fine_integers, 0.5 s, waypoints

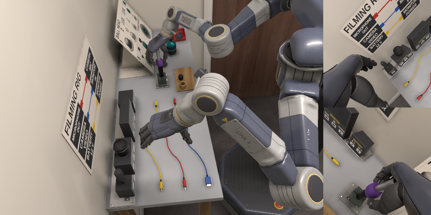R 583 -177 140, 0 0 -100, 88 47 0, 37, tips 16 21 125, 21 73 125, 4 73 125, -13 74 122, -27 76 110. L 420 396 350, 0 0 -100, -100 0 0, 96, tips 15 12 123, 21 -106 124, 4 -106 125, -13 -107 122, -28 -104 102. Base. Camera 292 782 954, 21 -62 -76, -98 -18 -12
58331,-17737,14020,-16157,-26903,37,3716,1551,2076,12463,2135,7259,12544,421,7323,12522,-1271,7375,12164,-2743,7564,10962,41952,39618,35039,22197,-22188,-12,9600,1508,1204,12307,2108,-10568,12423,400,-10621,12530,-1251,-10689,12155,-2811,-10438,10221,0,0,0

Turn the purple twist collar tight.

56967,-13597,14372,-16156,-26914,39,3690,1529,2128,12453,2120,7291,12562,422,7338,12519,-1254,7383,12131,-2752,7632,10963,41926,39607,35052,22207,-22201,-2,9600,1508,1204,12307,2107,-10568,12423,400,-10621,12530,-1251,-10689,12155,-2811,-10438,10221,1,-18,-6
